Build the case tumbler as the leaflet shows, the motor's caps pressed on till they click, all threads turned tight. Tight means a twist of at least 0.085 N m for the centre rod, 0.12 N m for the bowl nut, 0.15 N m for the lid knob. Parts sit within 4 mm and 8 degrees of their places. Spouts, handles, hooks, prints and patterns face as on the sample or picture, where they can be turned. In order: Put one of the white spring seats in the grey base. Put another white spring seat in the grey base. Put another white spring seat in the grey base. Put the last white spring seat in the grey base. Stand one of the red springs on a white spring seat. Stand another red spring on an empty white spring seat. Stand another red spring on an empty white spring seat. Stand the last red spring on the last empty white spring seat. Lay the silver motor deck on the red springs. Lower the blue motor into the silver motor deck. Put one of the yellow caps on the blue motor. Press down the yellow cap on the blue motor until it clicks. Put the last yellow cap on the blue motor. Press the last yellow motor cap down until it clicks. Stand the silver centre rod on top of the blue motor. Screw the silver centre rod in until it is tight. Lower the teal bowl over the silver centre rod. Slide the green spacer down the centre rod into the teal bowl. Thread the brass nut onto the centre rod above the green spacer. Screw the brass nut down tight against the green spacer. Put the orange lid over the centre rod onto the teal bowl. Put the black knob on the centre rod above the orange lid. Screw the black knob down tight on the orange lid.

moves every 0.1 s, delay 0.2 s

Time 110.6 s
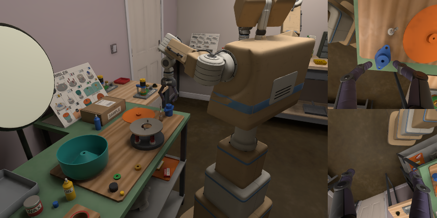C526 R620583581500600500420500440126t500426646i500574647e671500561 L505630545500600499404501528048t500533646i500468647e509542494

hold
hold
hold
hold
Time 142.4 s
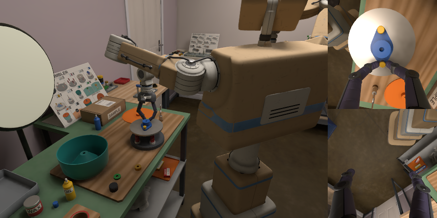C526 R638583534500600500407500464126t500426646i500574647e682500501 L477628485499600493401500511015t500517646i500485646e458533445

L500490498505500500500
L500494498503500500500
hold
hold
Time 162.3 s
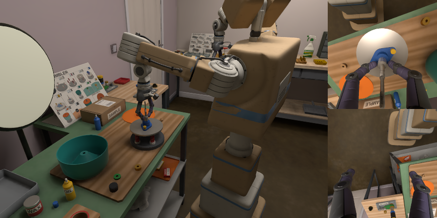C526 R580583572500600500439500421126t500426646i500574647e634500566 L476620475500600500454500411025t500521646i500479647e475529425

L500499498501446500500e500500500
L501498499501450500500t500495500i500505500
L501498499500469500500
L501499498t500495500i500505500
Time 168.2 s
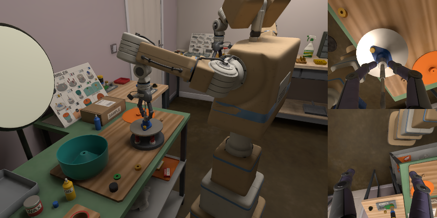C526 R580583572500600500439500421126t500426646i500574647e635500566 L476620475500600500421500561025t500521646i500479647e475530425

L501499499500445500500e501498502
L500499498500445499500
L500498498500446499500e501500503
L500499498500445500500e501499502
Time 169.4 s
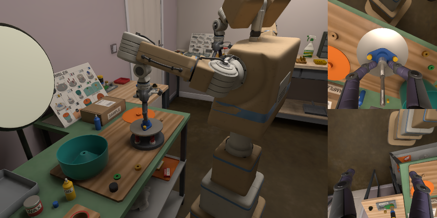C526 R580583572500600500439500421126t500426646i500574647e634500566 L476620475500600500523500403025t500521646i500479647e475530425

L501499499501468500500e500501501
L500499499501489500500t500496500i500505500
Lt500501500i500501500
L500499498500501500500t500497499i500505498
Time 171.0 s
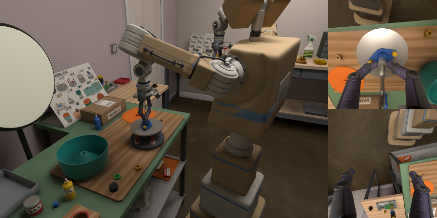C526 R580583572500600500439500421126t500426646i500574647e634500566 L476620475500600500440500420017t500517646i500484646e478523427

L500499498501554500500e499503500
L501498498500555500500
L501499499500554500500e500502502
L501499499500554501500
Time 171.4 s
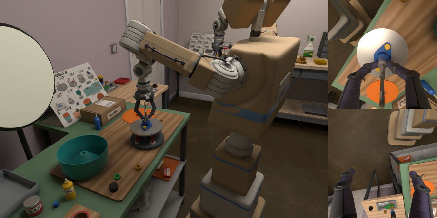C526 R580583572500600500439500421126t500426646i500574647e635500566 L476620475500600500401500489017t500517646i500484646e478523426

L500498499500554500500e499503501
L500499499500555500500
L500499499501555500500
L501498498501556500500e500500500
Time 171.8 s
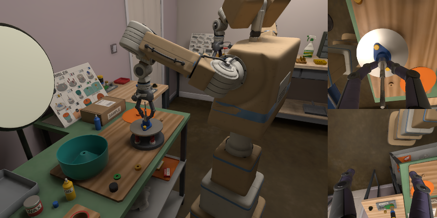C526 R580583572500600500439500421126t500426646i500574647e634500566 L476620475500600500424501565017t500517646i500484646e478523427

L501499499500554500500
L500499499500555501500e499503501
L501498499501555501500
L501499499500554500500e499503500
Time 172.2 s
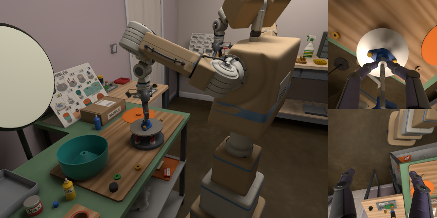C526 R580583572500600500439500421126t500426646i500574647e634499566 L476620475500600500497500600017t500517646i500484646e478523427

L501499499500554500500
L501499499500555500500e500501501
L501499498500555500500
L501499498500555500500
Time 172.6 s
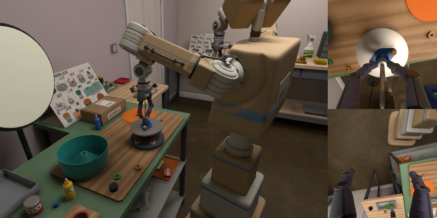C526 R580583572500600500439500421126t500426646i500574647e634500566 L476620475500600500571500571017t500517646i500484646e478523427

L501499499500555500500
L501499499500550500500
L501499498500532500500
hold
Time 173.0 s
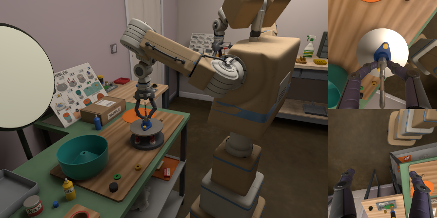C526 R580583572500600500439500421126t500426646i500574647e635500566 L476620475500600500600500497017t500517646i500484646e480520428

hold
hold
Lt500496498i500507498
Lt500499500i500501500
L501499499500501500500t500502500i500498500
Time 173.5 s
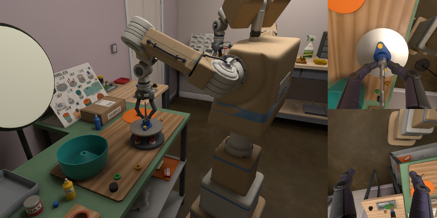C526 R580583572500600500439500421126t500426646i500574647e635500566 L476620475500600500598500479017t500517646i500483647e480519428

L501499499500497500500t500504500i500497500
L500499499501478500500
L500499499501457500500t500502500
L500499498500447500500
L500499498500446500500i500499500
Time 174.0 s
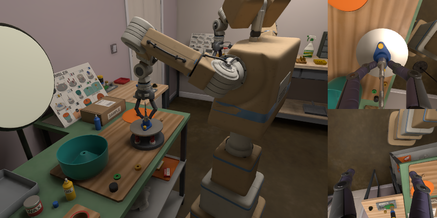C526 R580583572500600500439500421126t500426646i500574647e635500566 L476620475500600500600500501024t500521646i500480647e479521427

L500498498500446500500
L501499498500445500500
L501499499500445500500
L500499499500446500500
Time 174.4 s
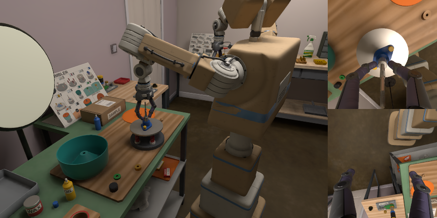C526 R580583572500600500439500421126t500426646i500574647e634500566 L476620475500600500568500574025t500521646i500479647e476526426

L500499498500445500500e498507501
L501499498500445500500
L501499499500446500500
L501499499500446500500e500504503
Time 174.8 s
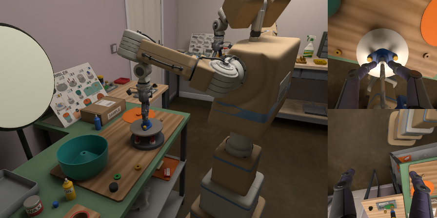C526 R580583572500600500439500421126t500426646i500574647e634500566 L476620475500600500492500600025t500521646i500479647e475529425

L501499498500445500500e501499502
L501499498500445500500
L500499499500445500500e501500503
L500499499500444499500
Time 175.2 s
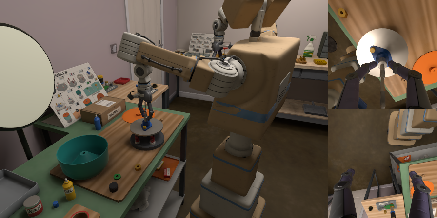C526 R580583572500600500439500421126t500426646i500574647e634500566 L476620475500600500422500563025t500521646i500479647e475530425

L501498499500444500500e501498501
L501499498500445500500
L501499499500446500500e500502502
L500499499500445500500e501499502
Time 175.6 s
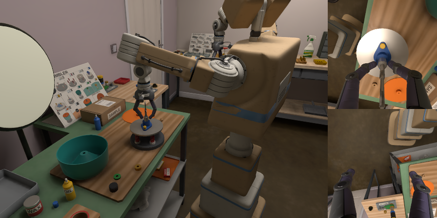C526 R580583572500600500439500421126t500426646i500574647e634500566 L476620475500600500401500485025t500521646i500479647e475530425

L500499499500445500500
L501498498500444500500e501499502
L501498498501445500500
L501499499501446500500e500499500
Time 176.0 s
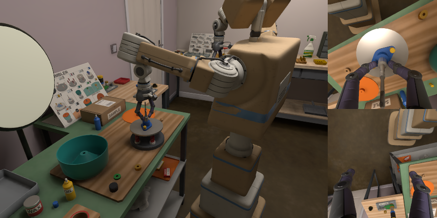C526 R580583572500600500439500421126t500426646i500574647e634500566 L476620475500600500444500417025t500521646i500479647e475530425

L501500498500445499500e501499502
L501499498500445500500
L500498499500446500500e500503502
L500499499500449500500t500496500i500505500e501499502
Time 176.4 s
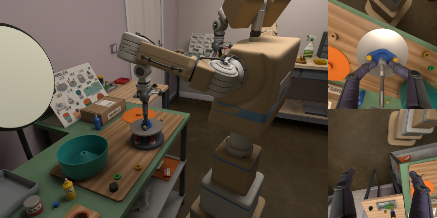C526 R580583572500600500439500421126t500426646i500574647e634500566 L476620475500600500523500403025t500521646i500479647e475530425

L501499499500467500500
Lt500496500i500506500
Li500501499
Lt500497499i500506498
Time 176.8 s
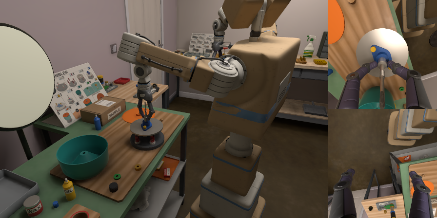C526 R580583572500600500439500421126t500426646i500574647e634500566 L476620475500600500573500432020t500518646i500482647e475530425

Lt500496498i500508497
L500499498500505500500
L500499498500523500500
L501498498500543500500t500496499
L501498498500553500500e504490503
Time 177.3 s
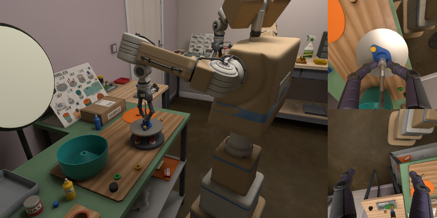C526 R580583572500600500439500421126t500426646i500574647e635500566 L476620475500600500568500427018t500517646i500483647e475530425

L501499499501555500500
L501499499501555500500
L500499499500554500500
L500499499500554500500e506491507
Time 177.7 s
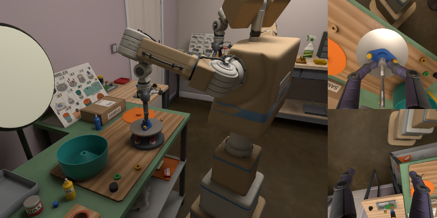C526 R580583572500600500439500421126t500426646i500574647e635500566 L476620475500600500496500400018t500517646i500483647e476526425

L501498499500555500500
L501498498500554500500e502498503
L501499498500555500500
L500499498501554500500e500502502
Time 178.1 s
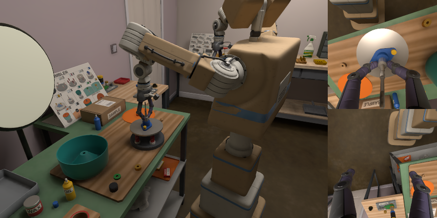C526 R580583572500600500439500421126t500426646i500574647e634500566 L476620475500600500425500434018t500518646i500483647e478523427

L501499499501555500500
L501499499500555501500e499503501
L501499499500555501500
L500499499500554500500e500501501
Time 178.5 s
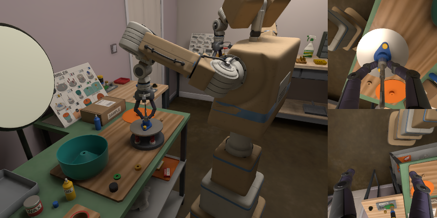C526 R580583572500600500439500421126t500426646i500574647e635500566 L476620475500600500401500511018t500518646i500483647e478523427

L501499498500555500500
L501499499500555500500e500501501
L501499499500554500500e499503501
L501499499500555500500
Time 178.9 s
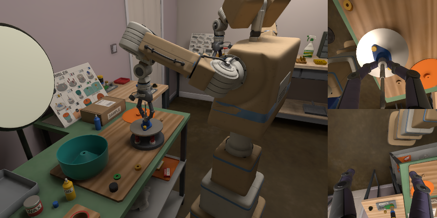C526 R580583572500600500439500421126t500426646i500574647e634500566 L476620475500600500440500580018t500518646i500483647e478523427

L501499498500554500500e500501501
L501499499501555500500
L501499499501555500500e499503500
L501499499500555500500
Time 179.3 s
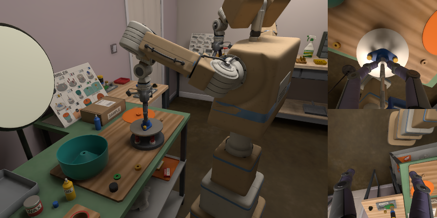C526 R580583572500600500439500421126t500426646i500574647e634500566 L476620475500600500517500599018t500518646i500483647e478523427

L500499499500555500500e500502502
L501499498500555500500
L501499498500555500500
L501499498500555500500
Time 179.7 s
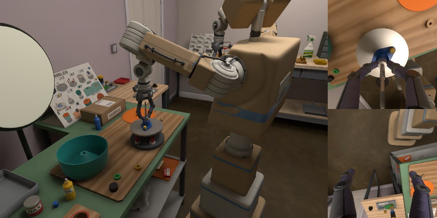C526 R580583572500600500439500421126t500426646i500574647e635500566 L476620475500600500584500555018t500518646i500483647e478523427

L501499498501550500500
L500499498501532500500
L500499498500511500500
hold
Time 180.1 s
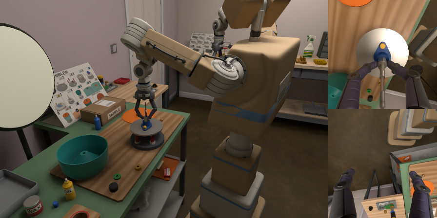C526 R580583572500600500439500421126t500426646i500574647e635500566 L476620475500600500598500482018t500517646i500483647e480520428

hold
Lt500498499i500503499
Lt500499500i500500501
Lt500502500i500498500
L500499499500497500500t500503500i500497500
L500499499500478500500t500503500
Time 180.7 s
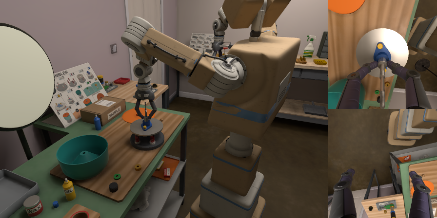C526 R580583572500600500439500421126t500426646i500574647e635500566 L476620475500600500598500478019t500518646i500482647e480520428

L501499499500457500500
L501499498500448500500
L500499498500446500500i500499500
L500498498500445500500
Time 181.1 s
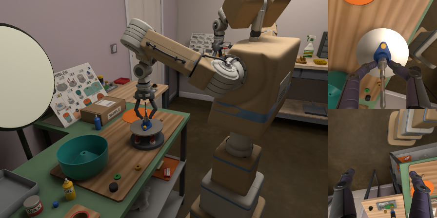C526 R580583572500600500439500421126t500426646i500574647e634500566 L476620475500600500598500521024t500521646i500480647e478523427

L501499499500445500500
L501499499500446500500
L500499498500445500500
L500499498500446500500e498507501
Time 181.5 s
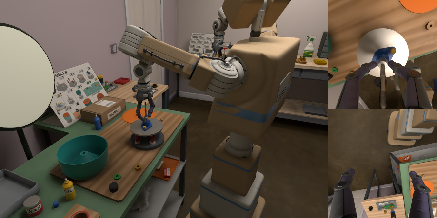C526 R580583572500600500439500421126t500426646i500574647e634500566 L476620475501600500551500586025t500521646i500479647e476527425

L501499499500446500500
L501499499500446500500
L501499498500446500500e500503502
L501499498500445500500
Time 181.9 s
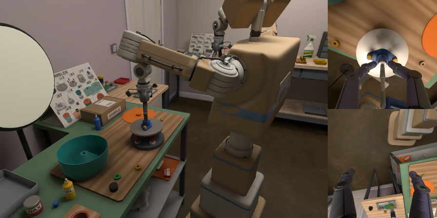C526 R580583572500600500439500421126t500426646i500574647e634500566 L476620475500600501472500596025t500521646i500479647e475530425

L501499499500446500500e501501503
L500499499500445500500e502498504
L500498499500445500500
L501498499500445499500e500502502
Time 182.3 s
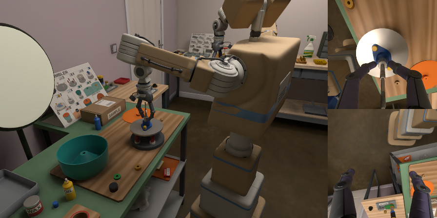C526 R580583572500600500439500421126t500426646i500574647e635500566 L476620475500600500411500545025t500521646i500479647e475530425

L501499498500446499500e501500503
L501499498500445500500
L501499499500445500500e501500503
L500499499500446500500
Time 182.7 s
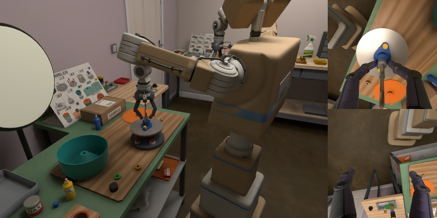C526 R580583572500600500439500421126t500426646i500574647e634500566 L476620475500600500406500465025t500521646i500479647e474531425

L500499499500446500500e501498502
L501499498500446500500
L501499498500445500500e500502501
L501499498501446500500e501499501
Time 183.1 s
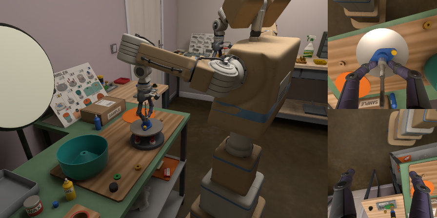C526 R580583572500600500439500421126t500426646i500574647e634499566 L476620475500600500462500408025t500521646i500479647e475530425

L500498499501446500500
L500499499500446500500e500502502
L501500499500448499500t500495500i500506500e501500503
L501499499500467500500
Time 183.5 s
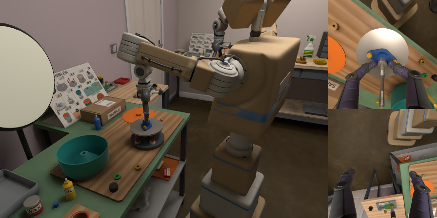C526 R580583572500600500439500421126t500426646i500574647e635500566 L476620475500600500541500409025t500521646i500479647e475531425

Lt500495500i500506500
Lt500499499i500502499
Lt500496498i500507497
Lt500495498i500508497
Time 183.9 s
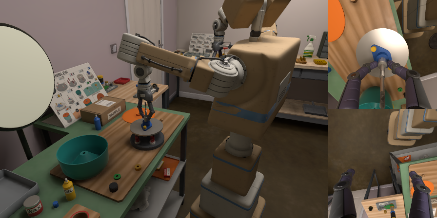C526 R580583572500600500439500421126t500426646i500574647e634500566 L476620475500600500573500432019t500518646i500482647e475530425

L500498498500504500500
L501498498500523500500
L501499499500543500500
L501498499500551500500e504491503
L501498499501553500500
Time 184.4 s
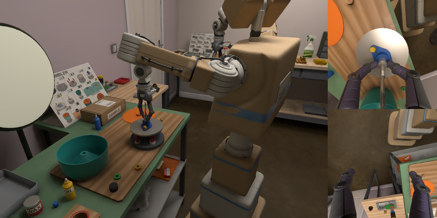C526 R580583572500600500439500421126t500426646i500574647e635500566 L476620475500600500555500416018t500517646i500483647e475529425

L501499499500554500500
L500499498500554500500e504491504
L500498498500554500500
L501498499500554500500
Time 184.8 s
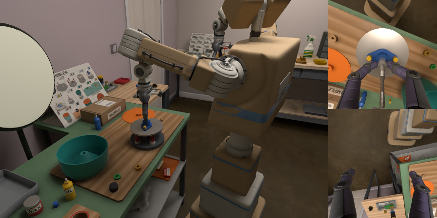C526 R580583572500600500439500421126t500426646i500574647e634499566 L476621475500600500478500402018t500518646i500483647e477525426

L501499499500553500500
L501499499500554500500e501499501
L501499498500554500500e499504500
L500499498500554500500
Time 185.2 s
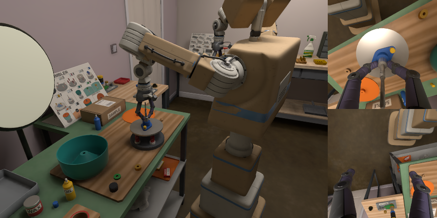C526 R580583572500600500439500421126t500426646i500574647e634499566 L476620475500600500415500448018t500518646i500483647e478523427

L500499499500554500500e500501501
L501499499500554500500
L501499498501553500500e499503501
L501499498501553500500
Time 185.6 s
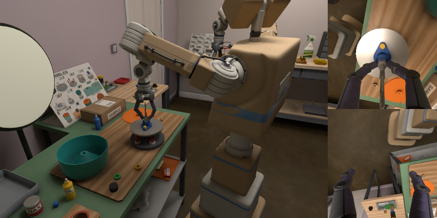C526 R580583572500600500438500421126t500426646i500574647e635500566 L476621475500600500404500527018t500518646i500483647e478523427

L500499498500554500500e501500502
L500498499500553501500e500502502
L501499499500552501500
L501499499500550500500e500501501
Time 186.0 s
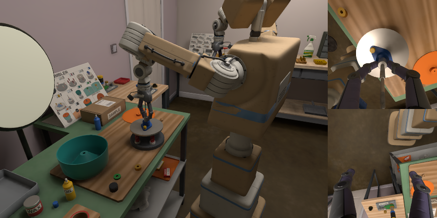C526 R580583572500600500439500421126t500426646i500574647e635500566 L476621475500600500452500588018t500518646i500483647e478524427

L500498499500532500500
hold
L501499498501502500500
hold
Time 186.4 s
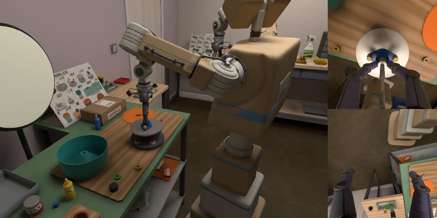C526 R580583572500600500439500421126t500426646i500574647e634500566 L476621475500600500508500600018t500518646i500483647e478523427

hold
Lt500496499i500505498
Lt500499500i500502500
Lt500501500i500499500
L500499499500497500500t500503500i500497500
L500499499500481500500t500504500i500496500
